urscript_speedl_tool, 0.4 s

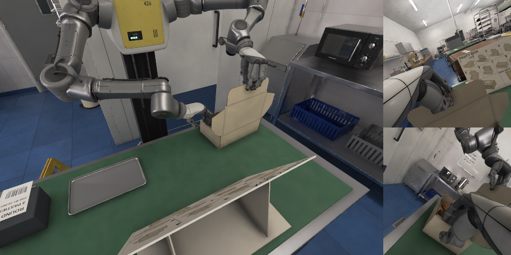R 35 470 625, 32 93 17, 79 -36 50, 27, tips 15 29 134, 25 72 136, 7 72 135, -11 73 131. L 211 289 610, -6 92 -39, -51 31 81, 0, tips 17 -41 134, 30 -55 135, 6 -55 134, -11 -54 132. Base. Camera 1420, -1 62 78, 100 2 0

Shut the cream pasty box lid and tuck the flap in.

speedl(in_tool([0.000, 0.000, 0.000, 0.00, 0.00, 0.00]), a=5) # right
rq_move(193) # right
set_thumb([0.000, 0.000, 0.000]) # right
set_index([0.000, 0.000, 0.000]) # right
set_middle([0.000, 0.000, 0.000]) # right
set_ring([0.000, 0.000, 0.000]) # right
speedl(in_tool([0.000, 0.004, 0.000, 0.05, -0.01, 0.02]), a=5) # left
rq_move(255) # left
set_thumb([0.000, 0.000, 0.000]) # left
set_index([-0.002, 0.003, -0.002]) # left
set_middle([0.000, 0.000, 0.000]) # left
set_ring([0.000, 0.000, 0.000]) # left
set_base([0.000, 0.000, 0.000])
